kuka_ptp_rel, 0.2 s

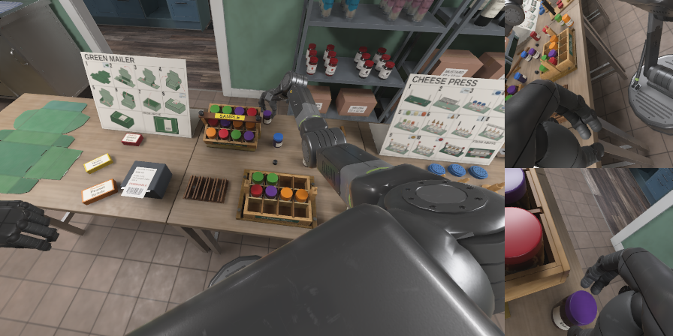R joints 50 21 6 41 -150 60 145, 646 -413 880, 2 1 -100, 98 17 3, 47, tips 15 16 124, 24 77 125, 6 78 126, -10 40 66, -21 39 60. L joints 115 75 -122 105 -48 77 91, 334 320 1047, 0 0 -100, 33 94 0, 10, tips 15 -34 125, 24 -60 125, 6 -59 125, -10 -40 66, -21 -39 59. Torso joints 379. Base. Head -27 56. Camera 56 -32 1459, 50 -25 -83, -45 -89 0

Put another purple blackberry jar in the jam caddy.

R: PTP_REL {A1 -0.01, A2 0.03, A3 0.00, A4 -0.32, A5 0.14, A6 -0.28, A7 -0.22}
R: GRIP(46.8)
L: GRIP(10.3)
